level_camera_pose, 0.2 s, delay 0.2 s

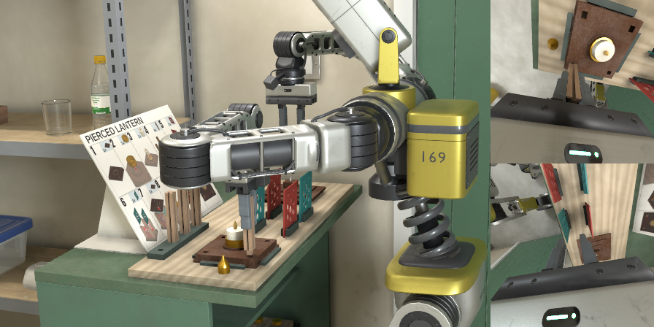R 96 366 1858, 0 100 0, -93 0 37, 29. L -13 479 1547, 0 100 0, 38 0 93, 18. Base. Camera 1440, -1 23 97, 100 4 0
R524591715500600500407500537029 L497620637500600500538500593018 B500500500

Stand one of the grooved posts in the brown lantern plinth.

L497622637500600500537500593000
